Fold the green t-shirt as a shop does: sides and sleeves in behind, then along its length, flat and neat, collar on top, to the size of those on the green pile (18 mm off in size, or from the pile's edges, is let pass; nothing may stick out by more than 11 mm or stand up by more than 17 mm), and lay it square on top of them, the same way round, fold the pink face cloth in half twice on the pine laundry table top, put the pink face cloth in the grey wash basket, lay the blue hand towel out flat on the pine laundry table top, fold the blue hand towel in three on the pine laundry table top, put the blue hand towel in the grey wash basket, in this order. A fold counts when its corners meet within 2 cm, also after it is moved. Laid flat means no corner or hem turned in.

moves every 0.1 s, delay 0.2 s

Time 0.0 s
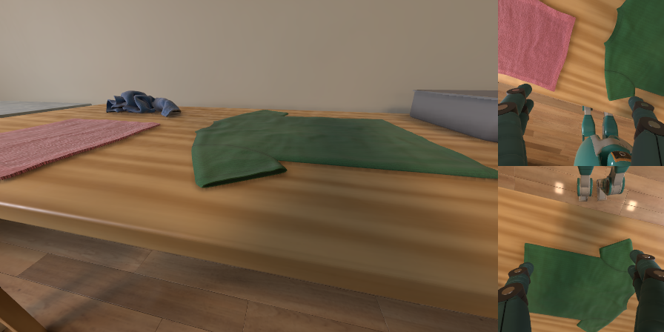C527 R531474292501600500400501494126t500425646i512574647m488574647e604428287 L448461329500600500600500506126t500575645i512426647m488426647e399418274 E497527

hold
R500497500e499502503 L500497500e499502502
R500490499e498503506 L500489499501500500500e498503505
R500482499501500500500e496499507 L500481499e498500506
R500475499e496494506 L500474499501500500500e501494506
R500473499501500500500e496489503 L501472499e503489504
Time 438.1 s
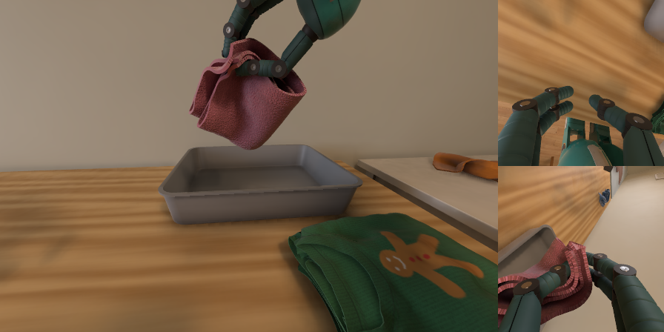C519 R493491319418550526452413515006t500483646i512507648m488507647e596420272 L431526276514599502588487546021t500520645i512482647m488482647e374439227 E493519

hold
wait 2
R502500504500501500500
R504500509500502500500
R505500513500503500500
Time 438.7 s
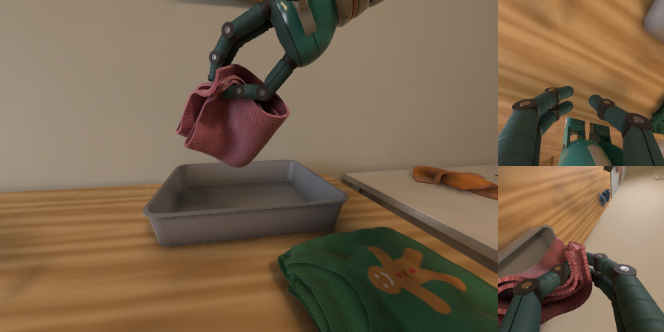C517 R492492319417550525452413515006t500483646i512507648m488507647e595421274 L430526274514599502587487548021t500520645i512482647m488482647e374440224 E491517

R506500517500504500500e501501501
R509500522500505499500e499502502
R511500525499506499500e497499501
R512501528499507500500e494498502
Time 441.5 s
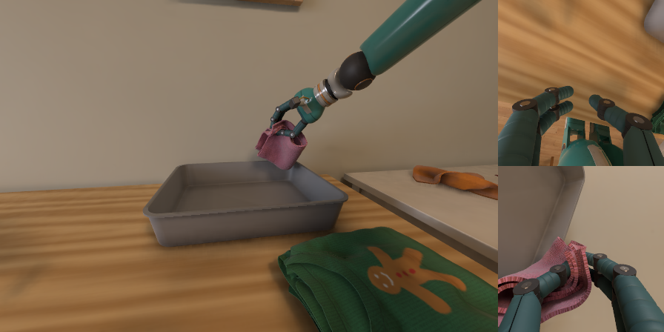C517 R522514387441554560462416538006t500484646i512507648m488507647e582444293 L430526274514599502587487548021t500520645i512482647m488482647e374440224 E491517

hold
R500503500
R500506500
R500509500
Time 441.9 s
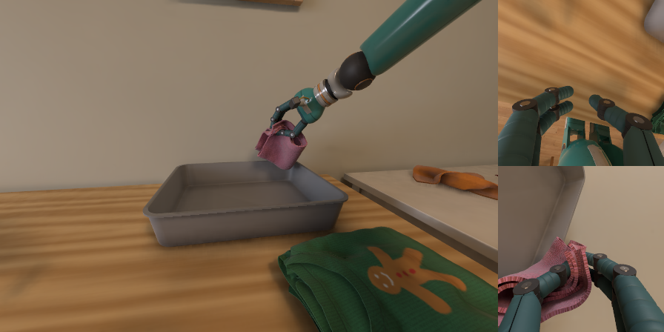C517 R522514387441554560462416538006t500484646i512507648m488507647e582444293 L430526274514599502587487548021t500520645i512482647m488482647e374440224 E491517

R500511500
R500514500
R500516500
R500518500
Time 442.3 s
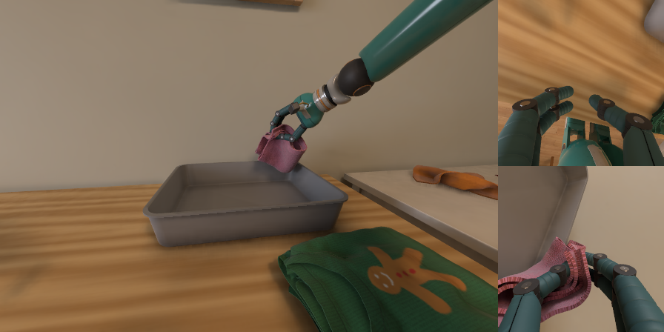C517 R522519387441554559462416538006t500484646i512507648m488507647e583448294 L430526274514599502587487548021t500520645i512482647m488482647e374440224 E491517

R499519499
R498517497
R496515495499500499500
R492514490
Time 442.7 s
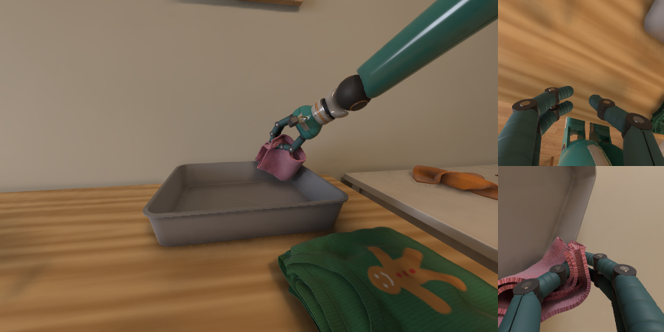C517 R521528386441554560462416538006t500484646i512507648m488507647e585455295 L430526274514599502587487548021t500520645i512482647m488482647e373440224 E491517

R488513486
R489513486499500499500
R489513486
R489514487499500499500
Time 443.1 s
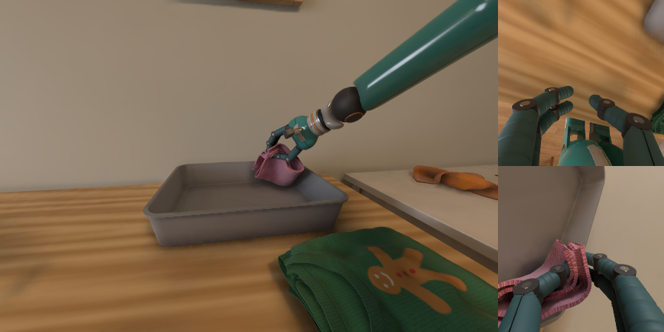C517 R518533382441556559461417539006t500484646i512507647m488507647e587460295 L430526274514599502587487548021t500520645i512482647m488482647e374440224 E491517

R491515489
R490515489499500499500
R491516488498500499500
R490515489
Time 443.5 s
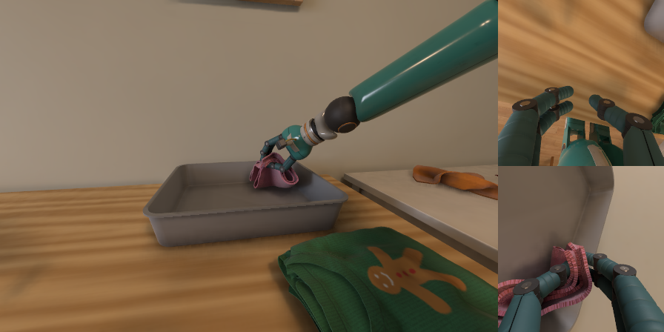C517 R513539376442557558459418540006t500483646i512507647m488507647e590467295 L430526274514599502587487548021t500520645i512482647m488482647e374440224 E491517

R491516489499500499500
R491517489499500499500
R492516491499500499500
R493515491
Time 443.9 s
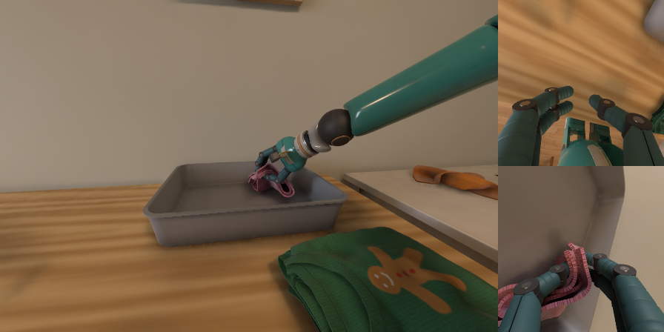C517 R509546371443559557458419542006t500483646i512507647m488507647e591474295 L430526274514599502587487548021t500520645i512482647m488482647e374440224 E491517

R493512492499501499500
R495511494
R496509495499500500500
R497508496
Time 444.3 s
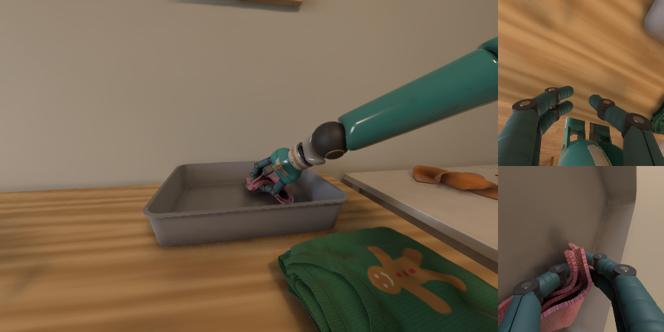C517 R506553367444561557457421543006t500483646i512507647m488507647e590480295 L430526274514599502587487548021t500520645i512482647m488482647e374440224 E491517

R497505497499500500500
R499503498
hold
hold
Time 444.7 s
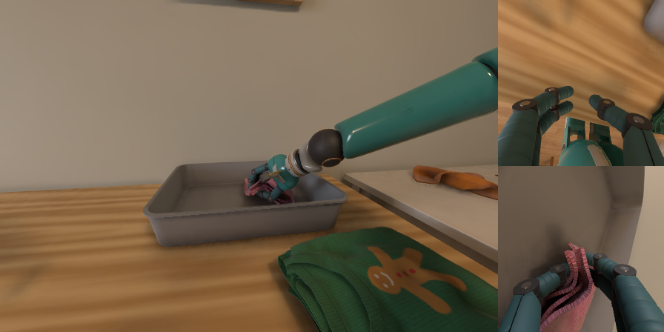C517 R505555366444561556457421544006t500483646i512507647m488507647e590482295 L430526274514599502587487548021t500520645i512482647m488482647e373440224 E491517

hold
R500497501
R501493501501500500500
R502490502501500501500
R503489502501500502500
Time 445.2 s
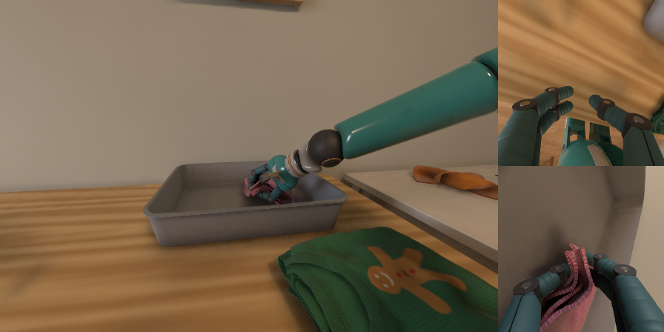C517 R505554366444561556457421543006t500483646i512507647m488507647e590481294 L430526274514599502587487548021t500520645i512482647m488482647e374440224 E491517

R502487502502500502500
R503488501
R503487501501500501500
R502488502502500502500
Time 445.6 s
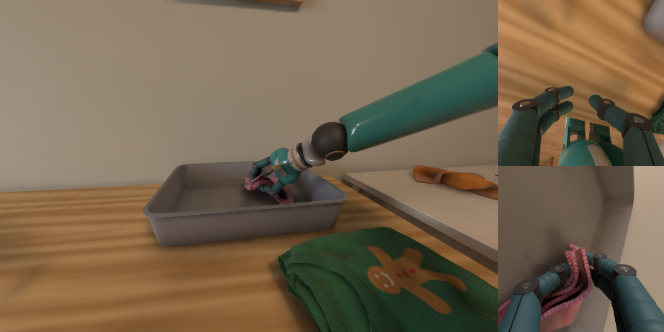C517 R506549367443558558459419542006t500483646i512507647m488507647e593479294 L430526274514599502587487548021t500520645i512482647m488482647e373440224 E491517

R502490502
R502493501501500501500
hold
R500500500
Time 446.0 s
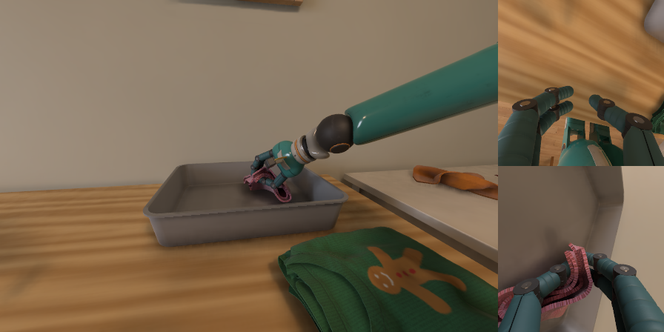C517 R507544368442556559460417540006t500483646i512507647m488507647e595478293 L430526274514599502587487548021t500520645i512482647m488482647e373440224 E491517

hold
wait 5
R500501499
R501504497499500500500
R501507495499500499500
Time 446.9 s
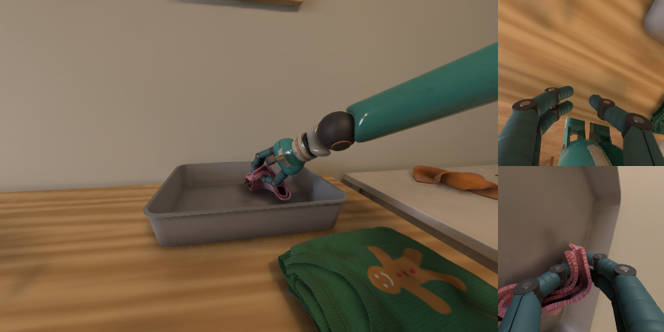C517 R507544368441556559460417539006t500483646i512507647m488507647e595478293 L430526274514599502587487548021t500520645i512482647m488482647e374440224 E491517

R501508494499500499500
R501509494499500499500
R502510495499501499500
R501511495498501499500
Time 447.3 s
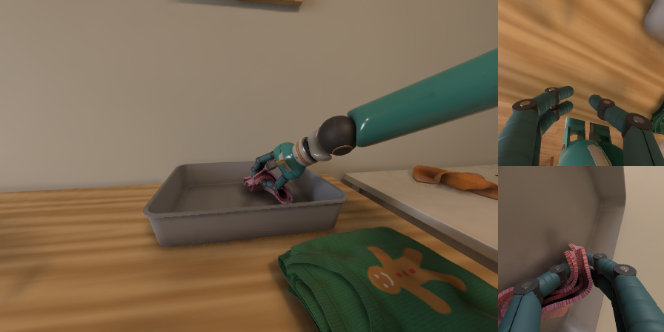C517 R508548365442558558459418541006t500483646i512507647m488507647e596480292 L430526274514599502587487548021t500520645i512482647m488482647e374440224 E491517

R501511495498500499500
R501510496
R501511496499500499500
R501511496499500499500
